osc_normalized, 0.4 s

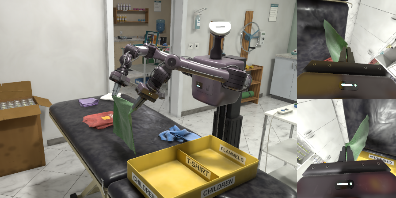R 670 -137 1134, 51 34 -79, -85 7 -52, 3. L 671 110 1136, 51 -34 -79, 85 7 52, 3. Base. Camera 1244 1192 1576, -49 -82 -31, -86 51 2

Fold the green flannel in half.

[-0.217, 0.004, -0.292, -0.005, 0.098, -0.007, 1.00, -0.219, -0.005, -0.292, 0.003, 0.101, 0.006, 1.00, 0.000, 0.000, 0.000]
